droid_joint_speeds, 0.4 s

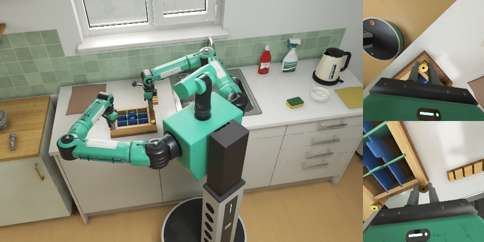R joints 98 23 -103 94 -84 80 -156, 594 -53 83, 0 -1 -100, 72 -69 1, 24. L joints 91 48 -94 104 90 -87 156, 576 235 84, -1 0 -100, 99 16 -1, 24. Torso joints 660. Base. Camera -728 727 1408, 57 -44 -70, -63 -78 -2

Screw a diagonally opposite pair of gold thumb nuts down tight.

[0.01, -0.01, -0.02, -0.01, 0.01, -0.02, 0.50, 0.89, 0.00, 0.00, -0.02, 0.00, 0.00, 0.02, -0.50, 0.89, 0.006, 0.000, 0.000, 0.000]
